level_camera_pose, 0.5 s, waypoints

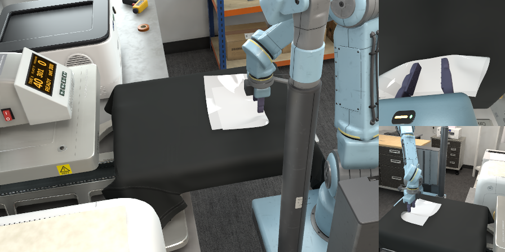R 129 833 1045, -1 100 3, 12 3 -99, 44. Camera 848, -6 65 76, 100 9 0
R532708511499600503512503401044

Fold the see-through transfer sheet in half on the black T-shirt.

R533709504500600495512495401072
